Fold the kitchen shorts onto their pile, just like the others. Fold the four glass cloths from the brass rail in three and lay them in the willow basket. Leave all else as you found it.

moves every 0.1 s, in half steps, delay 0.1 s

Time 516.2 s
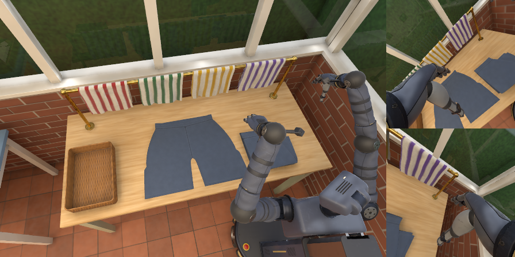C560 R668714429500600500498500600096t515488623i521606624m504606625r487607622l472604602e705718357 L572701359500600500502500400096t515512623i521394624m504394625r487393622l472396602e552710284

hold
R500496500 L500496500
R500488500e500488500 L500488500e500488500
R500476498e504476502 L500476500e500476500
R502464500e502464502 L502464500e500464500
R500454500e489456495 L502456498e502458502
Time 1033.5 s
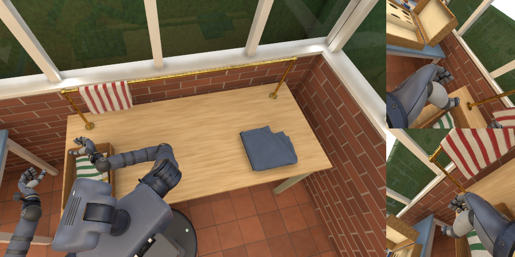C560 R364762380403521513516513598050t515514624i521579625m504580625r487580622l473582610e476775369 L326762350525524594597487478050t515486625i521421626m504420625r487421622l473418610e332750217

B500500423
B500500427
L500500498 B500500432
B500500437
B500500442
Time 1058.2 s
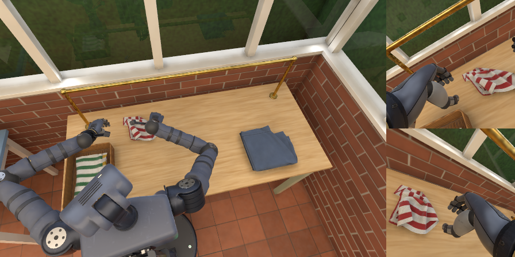C560 R449780416488599510520492598040t515519624i521575625m504574625r487575622l473577609e524757363 L388767398520595525516522404040t515481624i521426625m504425625r488425621l472422610e327709307

R482522500496530500500 L471484489507502491500
R482522500496530500500 L470484487507502491500
R484524500496530500500 L470484487507502493500
R484524500496530500500 L473482489507502493500
R486526500496530500500 L473482489507502493500
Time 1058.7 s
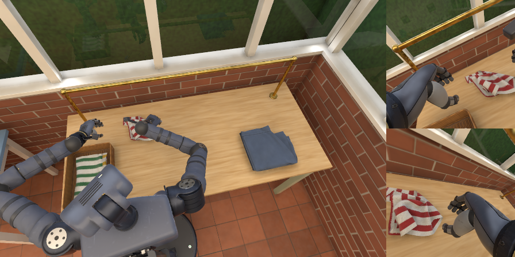C560 R445786416490599509544496590040t515519624i521575625m504574625r487575622l473577609e511761363 L381763396526592530516527405040t515481624i521426625m504425625r488425621l472422610e321710296

R486528500494530503500 L470482487507502491500
R486530500494532503500 L468482488509502491500
R486532500494532503500 L470482487509500489500
R486536500496530502500 L470480487509500489500
R488538499496530502500 L470480487507500489500
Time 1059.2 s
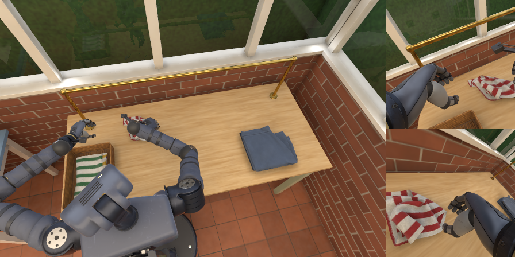C560 R441795416490599507570502571040t515519624i521575625m504574625r487575622l473577609e499765361 L373757393535586537518533407040t515481624i521426625m504425625r488425621l472422610e317711285

R488538499495530505500e465504494 L470480487507502491500e491492463
R490534499497526504500 L472482487507502491500e492492465
R492530501496522502500 L474484489507500491500e495498472
R494524499496518502500 L483488492505500493500
R496516500498512502500 L487490495
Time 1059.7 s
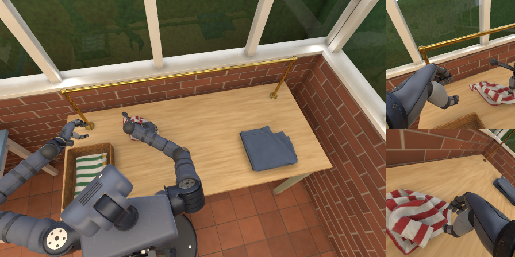C560 R438803416489599505584507553040t515519624i521575625m504574625r487575622l473577609e491765359 L366752390542580542520537409040t515481624i521426625m504425625r488425621l472422610e315710277

R498510500500506500500
hold
L502500500
hold
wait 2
R502504500
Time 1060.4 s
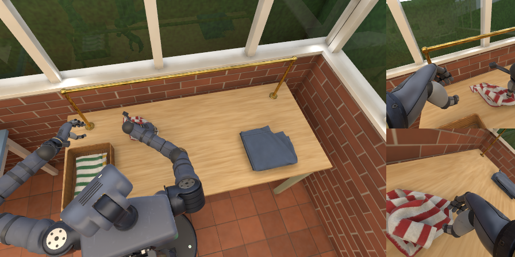C560 R438805416489599506586507551040t515519624i521575625m504574625r487575622l473577609e490766359 L365752390542580542520537409040t515481624i521426625m504425625r488425621l472422610e315709276

R504508498500500498500
R506512497502500496500
R506516497501500494500
R506520497503502494500
R504522498503502494500
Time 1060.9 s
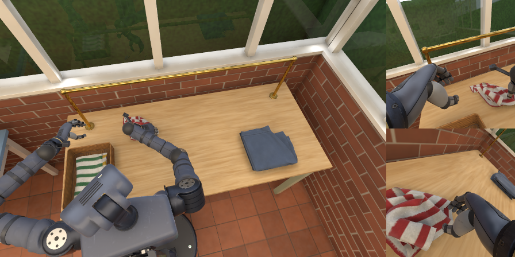C560 R439808415493600507586503551040t515519624i521575625m504574625r487575622l473577609e490767358 L365752390542580542520537409040t515481624i521426625m504425625r488425621l472422610e315709276

R502524498503500494500
R502524498501500494500
R502522498
R500518500
R500514500
